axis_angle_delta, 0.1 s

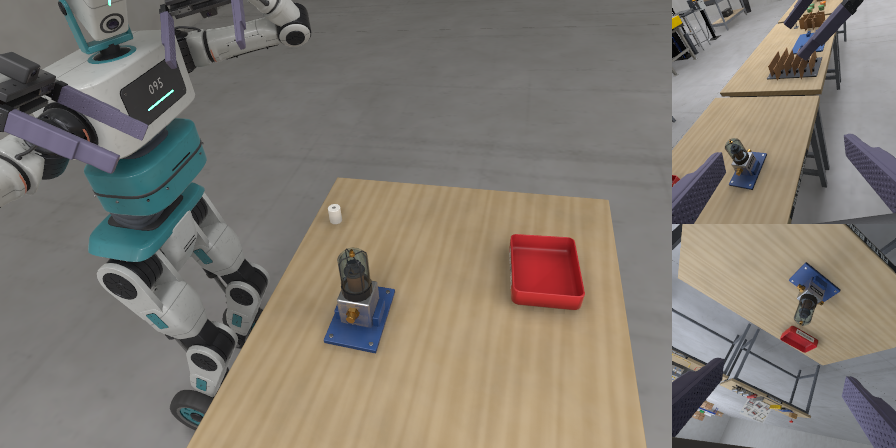R 379 -368 435, 77 21 -61, -40 89 -20, 128. L 323 -39 439, 34 -79 -51, -94 -33 -12, 128. Base. Camera 847 -806 713, -30 72 -63, 95 28 -13

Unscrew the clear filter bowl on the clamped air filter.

right position: 0.3 -0.1 -0.2; rotation: 0.29 0.96 0.06 0.2
left position: 0.4 -0.1 -0.1; rotation: 0.28 0.95 -0.10 0.2
base: 3.3 -0.1 -4.4
